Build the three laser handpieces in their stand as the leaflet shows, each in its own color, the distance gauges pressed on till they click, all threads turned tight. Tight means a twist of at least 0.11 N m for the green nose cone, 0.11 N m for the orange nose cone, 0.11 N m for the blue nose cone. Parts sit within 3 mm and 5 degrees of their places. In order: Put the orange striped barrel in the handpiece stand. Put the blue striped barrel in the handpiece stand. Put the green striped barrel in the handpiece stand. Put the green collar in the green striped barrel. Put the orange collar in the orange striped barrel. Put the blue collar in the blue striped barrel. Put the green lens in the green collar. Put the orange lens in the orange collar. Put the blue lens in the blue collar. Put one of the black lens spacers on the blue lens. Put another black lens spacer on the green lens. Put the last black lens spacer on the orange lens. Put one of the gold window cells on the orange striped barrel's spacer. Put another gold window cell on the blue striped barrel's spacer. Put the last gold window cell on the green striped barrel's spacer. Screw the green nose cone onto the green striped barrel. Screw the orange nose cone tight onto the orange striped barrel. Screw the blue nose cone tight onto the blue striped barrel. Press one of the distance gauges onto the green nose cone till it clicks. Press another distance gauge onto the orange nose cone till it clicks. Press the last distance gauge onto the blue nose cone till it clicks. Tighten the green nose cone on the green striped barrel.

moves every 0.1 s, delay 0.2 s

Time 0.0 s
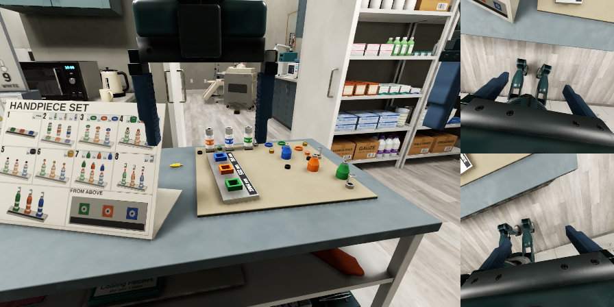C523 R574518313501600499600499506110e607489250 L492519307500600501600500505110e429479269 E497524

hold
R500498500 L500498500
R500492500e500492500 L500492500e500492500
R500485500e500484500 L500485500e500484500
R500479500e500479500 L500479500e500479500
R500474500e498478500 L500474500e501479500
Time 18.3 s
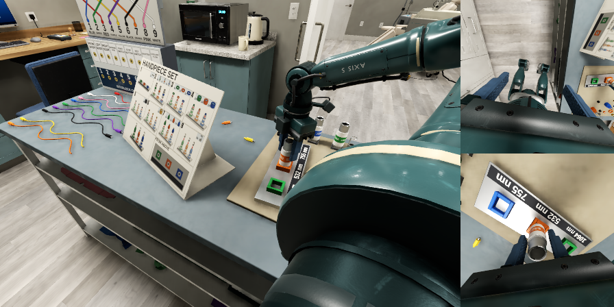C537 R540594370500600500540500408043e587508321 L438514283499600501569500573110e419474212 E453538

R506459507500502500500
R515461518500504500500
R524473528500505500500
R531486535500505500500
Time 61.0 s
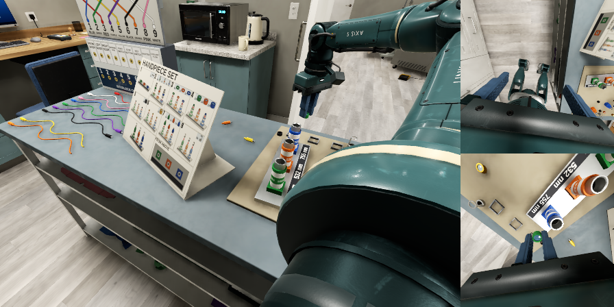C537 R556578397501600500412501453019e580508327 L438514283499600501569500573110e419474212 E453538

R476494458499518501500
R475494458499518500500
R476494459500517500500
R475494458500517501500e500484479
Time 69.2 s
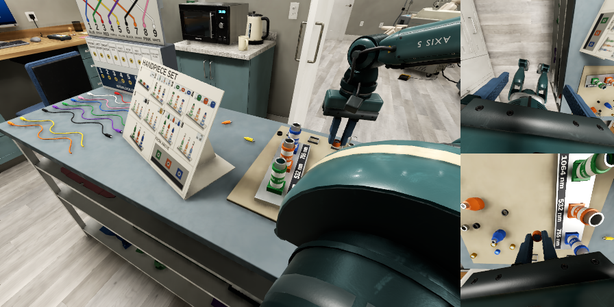C537 R568579364501600500403501526019e595500300 L438514283499600501569500573110e420474212 E453538

R454492509
R467498507
R481503504
R492503502
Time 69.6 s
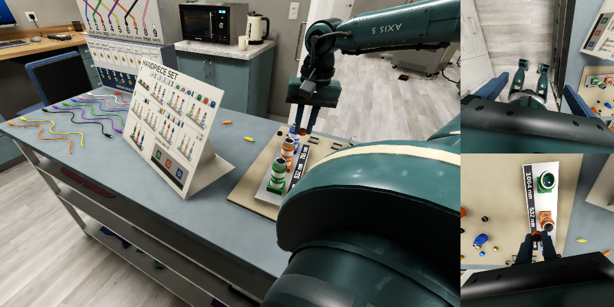C537 R543573368501600500404501527019e590502312 L438514283499600501569500573110e420474212 E453538

hold
R500500500
hold
R501501500
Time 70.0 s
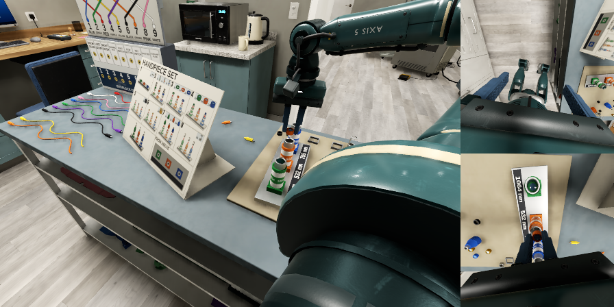C537 R538574370500600500404500527019e588503316 L438514283499600501569500573110e420474212 E453538

R502506502
R504511503
R504513502
R502513501
R500511500
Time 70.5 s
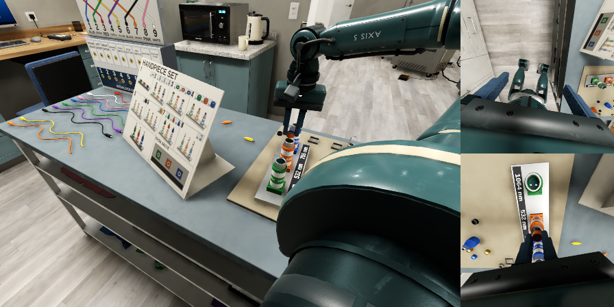C537 R539577370500600500404500527019e588504316 L438514283499600501569500573110e420474212 E453538

R500508500
R500504500
hold
hold
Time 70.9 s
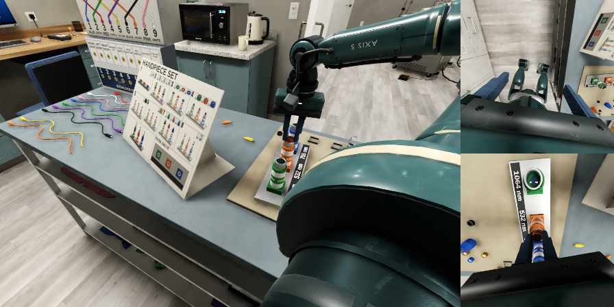C537 R540581370500600500404500527019e588505317 L438514283499600501569500573110e420474212 E453538

R500500500500500500510
hold
hold
hold
R500499500
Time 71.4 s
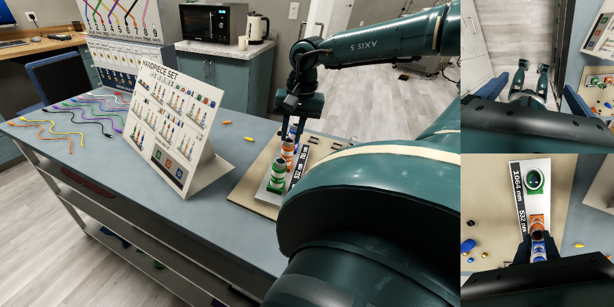C537 R540582370500600500404500527029e588505317 L438514283499600501569500573110e420474212 E453538

R502493500
R508488501
R524491502
R541499503
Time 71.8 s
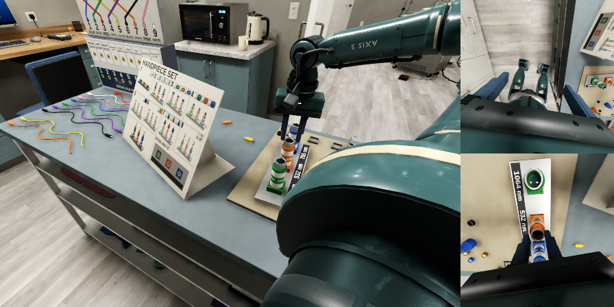C537 R540581370500600500404500527029e588505317 L438514283499600501569500573110e420474212 E453538

R550506504500499500500
R553512504
R553515503
R553516503500500499503
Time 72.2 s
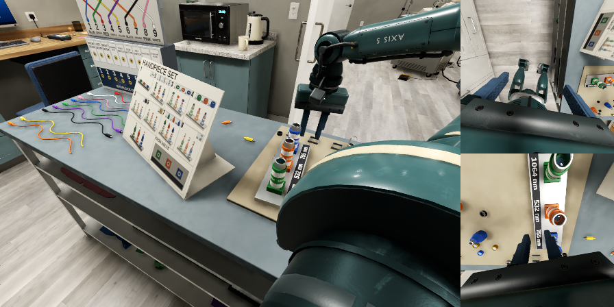C537 R552579371500600500404500527029e592503310 L438514283499600501569500573110e420474212 E453538

R553516504
R553516504500499499500
R553516504
R553516503
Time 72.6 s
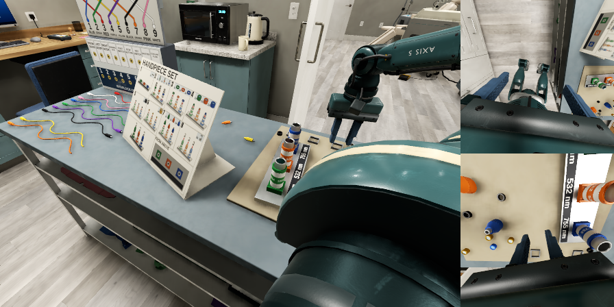C537 R579586373500600500403500526032e595505305 L438514283499600501569500573110e420474212 E453538

R552516503
R552517504e507520505
R550518504
R544519503500499499500
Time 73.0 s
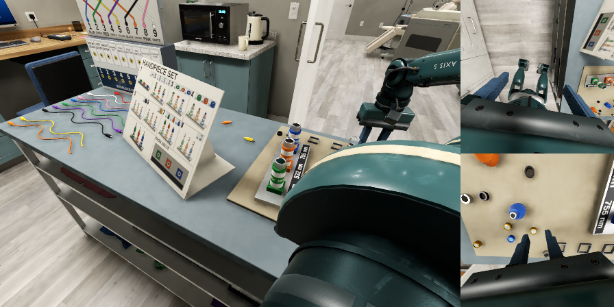C537 R599592374500600500403500525032e598510305 L438514283499600501569500573110e420474212 E453538

R530517502
R516513501
R506507501
hold
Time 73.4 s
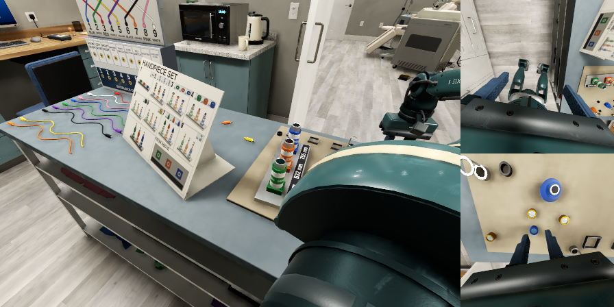C537 R620601376500600500403500524032e600519309 L438514283499600501569500573110e419474212 E453538

R500500500
hold
R500501500
R499506499
R497511497
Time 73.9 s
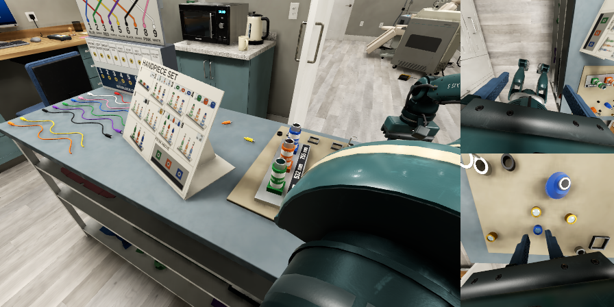C537 R622603376500600500403500524032e600520310 L438514283499600501569500573110e419474212 E453538

R497512498
R499510499
R500506500
R500502500
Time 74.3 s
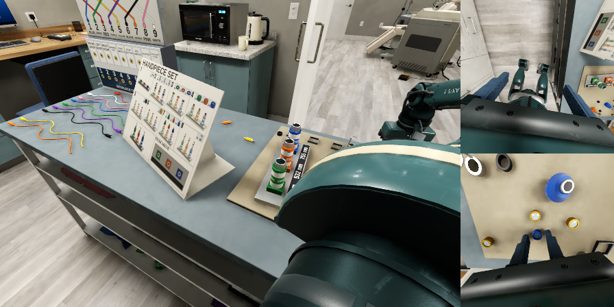C537 R621607375500600500403500524032e600521310 L438514283499600501569500573110e419474212 E453538

hold
R500500500500500500482
hold
hold
hold
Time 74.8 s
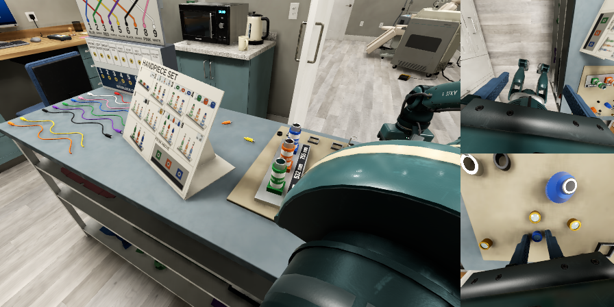C537 R621609375500600500403500524030e600522311 L438514283499600501569500573110e420474212 E453538

hold
R497495500500499500500
R491490501500498500494
R479485504500494500500
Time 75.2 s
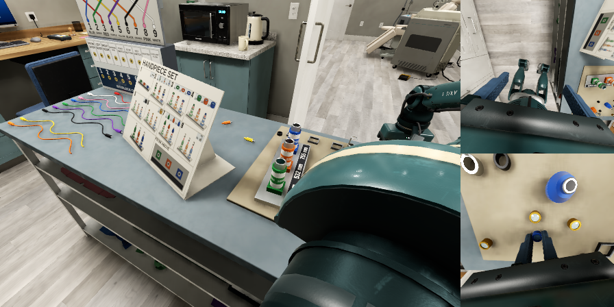C537 R621609375500600500403500524019e600522311 L438514283499600501569500573110e419474212 E453538

R467481507500490500500
R459479509500487500500
R455479510500486501500e498494500
R455480510500486501500
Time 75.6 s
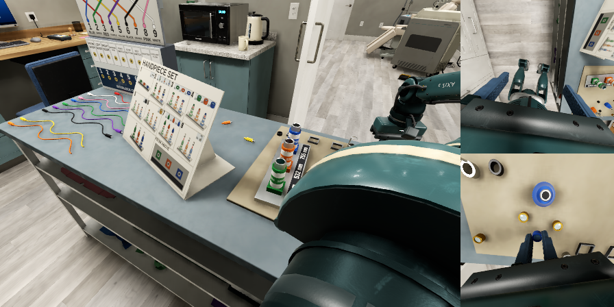C537 R612602377501600500401501516019e599517309 L438514283499600501569500573110e419474212 E453538

R455479510500486500500
R453479510499485500500
R453479510499485501500
R453480510500486501500
